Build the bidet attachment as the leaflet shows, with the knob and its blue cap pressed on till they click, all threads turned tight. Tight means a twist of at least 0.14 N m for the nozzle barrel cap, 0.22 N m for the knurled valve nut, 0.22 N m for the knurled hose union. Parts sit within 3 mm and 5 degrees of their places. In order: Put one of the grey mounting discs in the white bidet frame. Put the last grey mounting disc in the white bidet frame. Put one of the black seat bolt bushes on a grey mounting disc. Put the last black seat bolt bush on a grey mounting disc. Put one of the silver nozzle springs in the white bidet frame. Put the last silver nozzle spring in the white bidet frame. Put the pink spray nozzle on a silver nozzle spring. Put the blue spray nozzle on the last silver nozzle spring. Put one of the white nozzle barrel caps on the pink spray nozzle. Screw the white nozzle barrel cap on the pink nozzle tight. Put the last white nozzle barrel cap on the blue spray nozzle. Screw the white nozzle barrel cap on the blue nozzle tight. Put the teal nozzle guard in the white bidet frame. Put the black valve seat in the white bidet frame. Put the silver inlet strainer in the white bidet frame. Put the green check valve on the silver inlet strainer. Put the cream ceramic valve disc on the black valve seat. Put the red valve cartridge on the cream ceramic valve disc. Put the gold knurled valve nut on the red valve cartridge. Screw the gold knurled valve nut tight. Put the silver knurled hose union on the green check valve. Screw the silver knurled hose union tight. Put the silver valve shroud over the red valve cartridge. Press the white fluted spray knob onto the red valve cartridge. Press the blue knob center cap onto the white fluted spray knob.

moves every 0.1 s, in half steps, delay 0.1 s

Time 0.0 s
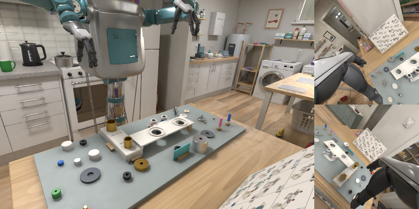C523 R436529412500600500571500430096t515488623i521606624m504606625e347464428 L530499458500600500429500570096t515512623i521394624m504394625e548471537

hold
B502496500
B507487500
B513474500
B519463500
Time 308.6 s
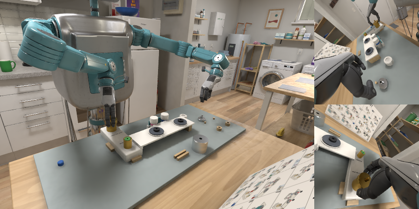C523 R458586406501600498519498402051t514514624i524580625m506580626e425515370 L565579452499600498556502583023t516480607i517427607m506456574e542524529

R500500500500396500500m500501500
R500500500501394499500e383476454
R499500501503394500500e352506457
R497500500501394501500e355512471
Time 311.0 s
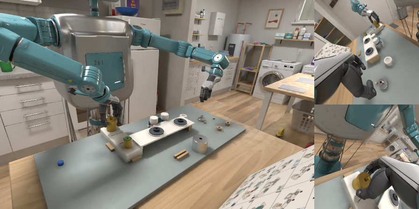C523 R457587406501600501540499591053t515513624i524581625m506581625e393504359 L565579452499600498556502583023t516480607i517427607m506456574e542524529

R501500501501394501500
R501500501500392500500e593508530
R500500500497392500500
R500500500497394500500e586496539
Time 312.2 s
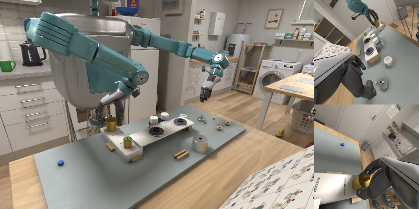C523 R458586406498600500400498496053t515513624i524581625m506581625e433507376 L565579452499600498556502583023t516480607i517427607m506456574e542523529

hold
Rt501504500i500497500m500496500
Rt501506500i500495500m500495500
Ri500495500m500495500
Rt500504500i500495500m500495500
Rt500499500i500499500m500499500
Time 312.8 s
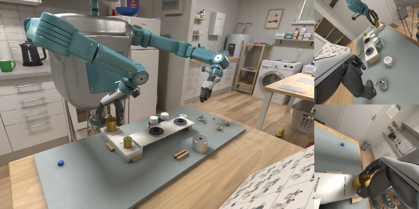C523 R458586406498600500400498497045t515516624i524577626m506576626e433507376 L565579452499600498556502583023t516480607i517427607m506456574e542523529

Rt500504500i500498500m500498499
Rt501509499i499496499m500497499
Rt501511499i499495499m500495499
R500500500500502500500
R500500500500514500500t501511499i500494500m500494499
R500500500500532500500i500494499
R500500500500554500500
R500500500500572500500i499494499e468506475
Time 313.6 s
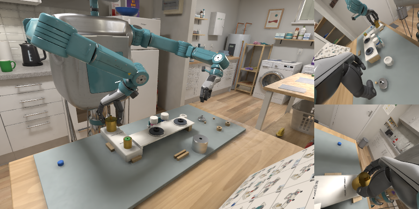C523 R458586406499600500400499504043t515518624i524577626m506576625e431507375 L565579452499600498556502583023t516480607i517427607m506456574e542523529

R500500500500588500500
R500500500500596500500e438504462
R500500500500598500500
R500500500500600500500e423500463
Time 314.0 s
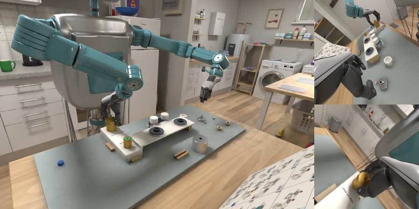C523 R458586406499600500424499565043t515517625i524576625m506576625e421509368 L565579452499600498556502583023t516480607i517427607m506456574e542524529

R500500500501600499500
R500500500501600499500e417492472
R500500500500600500500
R500500500500598500500e424478485
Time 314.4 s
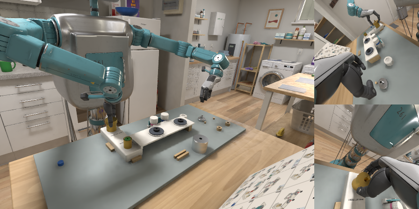C523 R458586406500600501490499599043t515517625i524576625m506576625e404508361 L565579452499600498556502583023t516480607i517427607m506456574e542524529

R500502500501592499500
R501502499501586499500e465454498
R501500499501566499500
R500500500501542499500
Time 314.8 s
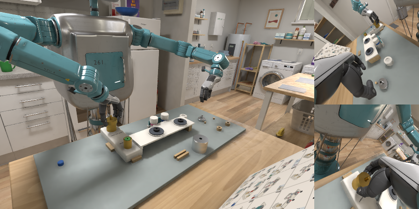C523 R458587406501600500556499583043t515517625i524576625m506576625e391501359 L565579452499600498556502583023t516480607i517427607m506456574e542524529

R501500499500530500500
R500500500500526500500e530454513
R500500503501524501500e493500498
R500500503501526501500
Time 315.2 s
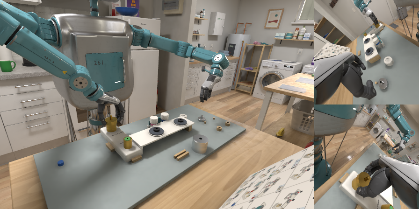C523 R458587406501600500576499565043t515517625i524576625m506575625e395490361 L565579452499600498556502583023t516480607i517427607m506456574e542524529

R500500500500528500500
R500500500500532500500
R499502501500554500500
R499502501500578500500
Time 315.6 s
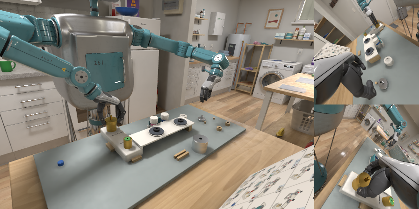C523 R458587406501600501586499551043t514517625i524575625m506575626e385502359 L565579452499600498556502583023t516480607i517427607m506456574e542524529

R499502499499594499500e487586507
R501502499499600499500t504512498
R501500499500602497500e561566514
R500500500500602497500
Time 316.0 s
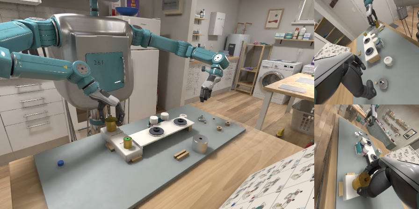C523 R457587406501600500600499495043t514517625i524576625m506576626e382520360 L565579452499600498556502583023t516480607i517427607m506456574e542523529

R500500500499602499500
R501500501499602501500e601570541
R501500501499592501500e597540540
R501502501499580501500e607472527
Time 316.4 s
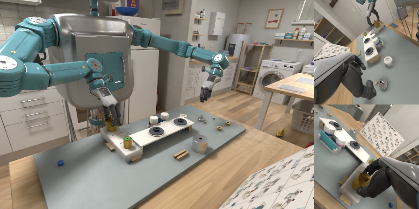C523 R458587406502600499562499421043t516517624i524576625m506575625e401534365 L565579452499600498556502583023t516480607i517427607m506456574e542524529

R501500501499572501500e609428520
R500500500499568501500e589432523
R500500500500560503500e562456524
R500500500500536503500
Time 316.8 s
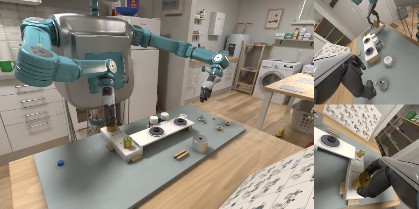C523 R458587406502600499511498401043t515517624i524576625m506576625e421525370 L565579452499600498556502583023t516480607i517427607m506456574e542523529

hold
hold
Rt501508499i499496500m500496499e508488503
Rt500503500i500499500m500499500
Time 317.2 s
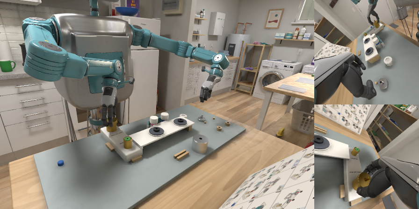C523 R458587406501600498495498400043t515517624i524576625m506576626e425523372 L565579452499600498556502583023t516480607i517427607m506456574e542524529

R500500500499498501500t500499500i500501500m500501500e510480502
R500500500500492500500t500499500i500501500m500501500e507478502
R500500500500474500500t500498500i500502500m500502500e499476496
R500500500501452501500t500498500i500502500m500502500
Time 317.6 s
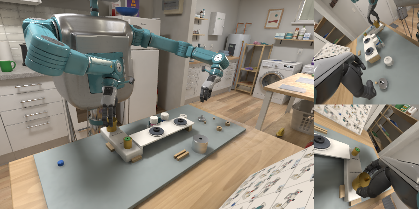C523 R458587406501600498498498400046t515516624i524577626m506577626e426519372 L565579452499600498556502583023t516480607i517427607m506456574e542523529

R499500499501426501500t500496500i500504500m500504500
R499500499500404500500i500503500m500504500
R499500499500396500500t500498500
R500500500500394500500m500501500e390476453
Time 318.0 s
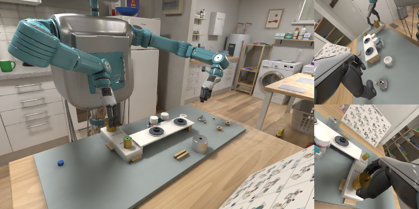C523 R458587406501600499539499408052t515513625i524580626m506580626e420511367 L565579452499600498556502583023t516480607i517427607m506456574e542524529

R499500501500394500500e359506455
R499500499500394500500e352512468
R499500499503394500500e380494485
R501498499503398500500
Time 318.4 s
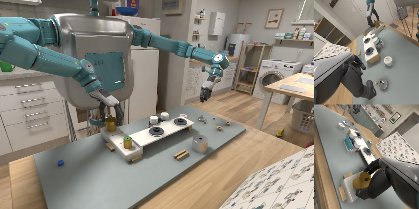C523 R457587406500600499593499464054t515512624i524581626m506582626e394509359 L565579452499600498556502583023t516480607i517427607m506456574e542524529

R503498497503420497500
R503498497503446497500
R501500499501456501500
R501500499501458501500
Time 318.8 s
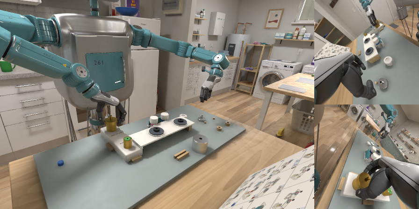C523 R457587406502600500596498529054t515512624i524581626m506582626e387499359 L565579452499600498556502583023t516480607i517427607m506456574e542524529

R501500499500460500500e541452513
R500500500500468500500e525478509
R500500497500476500500e513494504
R501500499500478500500
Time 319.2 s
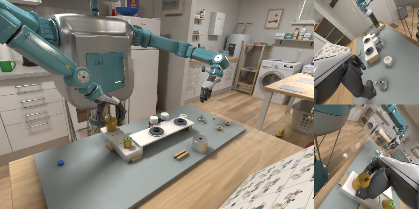C523 R458587406501600501582498557054t515512624i524581626m506582626e395490361 L565580452499600498556502583023t516480607i517427607m506456574e542523529

R501500501500478500500
R501498501500478500500
R499500501500478500500
R497500500500478500500
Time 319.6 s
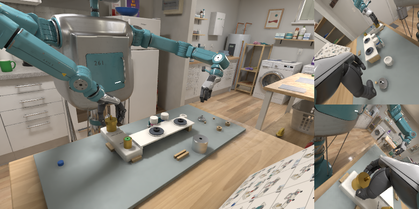C523 R458587406501600501572498570054t515512624i524581626m506582626e393495360 L565579452499600498556502583023t516480607i517427607m506456574e543524529

R500500500500478500500e487538496
R501500499500478500500
R500502500499464501500
R500502500499432501500
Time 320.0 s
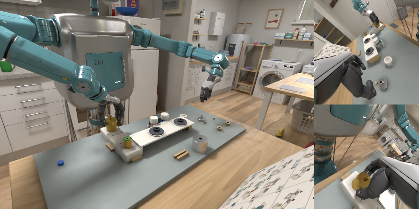C523 R458587406501600501559499581054t515512624i524581626m506582626e390502359 L565579452499600498556502583023t516480607i517427607m506456574e542523529

R501500501500406500500
R501500501503396500500e575526514
R500500500500394500500
R500500500499394501500e593504530
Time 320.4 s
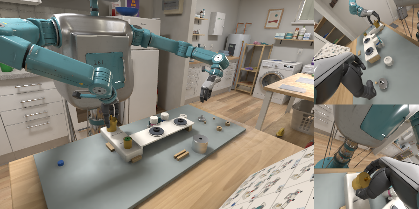C523 R458587406500600502499498600054t515512624i524581626m506582626e401510360 L565579452499600498556502583023t516480607i517427607m506456574e542523529

R500500500499394501500
R501500501497394500500e586496539
R500502500497392500500
R501500499497392500500e569488542
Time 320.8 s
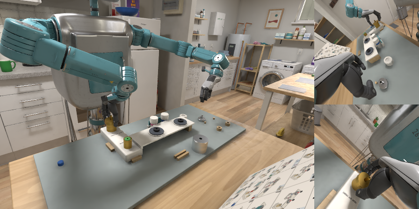C523 R458587406499600502428498569054t515512624i524581626m506582626e420511367 L565579452499600498556502583023t516480607i517427607m506456574e542523529

R501500499497404500500
R500500500497426500500
R500500500497452500500e522490517
R500500497499478499500
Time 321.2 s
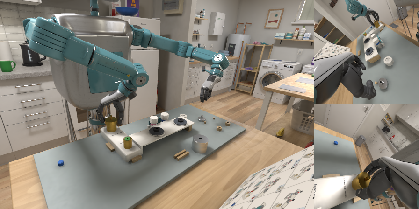C523 R458587406498600500401498512054t515512624i524581626m506582626e431509374 L565579452499600498556502583023t516480607i517427607m506456574e542523529

hold
hold
Rt500502500i500498500m500498500
Rt500505500i500495500m500495500
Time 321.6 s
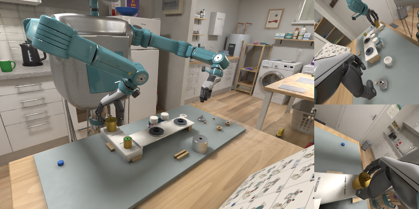C523 R458587406499600500400499496054t515512624i524581626m506582626e432508375 L565579452499600498556502583023t516480607i517427607m506456574e542523529

Rt500505500m500495500
Rt500505500i500495500m501494500
Rt500504500i500494500m501494500
Rt500501500i500499500m500499500
Rt500505499i499498499m500498498
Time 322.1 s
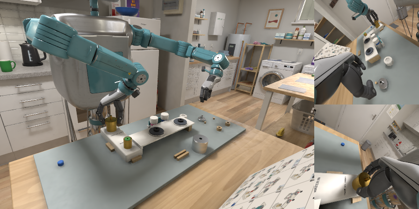C523 R458587406499600500400499497045t515517624i524576625m506577625e432508375 L565579452499600498556502583023t516480607i517427607m506456574e542523529

Rt501510498i499496499m500496498
Rt501511498i499495499m500495498
R500500500500510500500i499494500m500494499
R500500500500526500500i499493499
R500500500501548501500
R500500500500566500500e471506478
